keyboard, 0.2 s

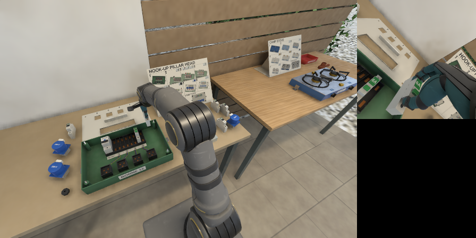R -170 515 568, 0 100 0, -38 0 93, 40, tips 13 11 105, 18 63 105, 3 63 105. Base. Camera 679, 0 70 71, 100 0 0

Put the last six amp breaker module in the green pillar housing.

> a41 s23 q1 x15
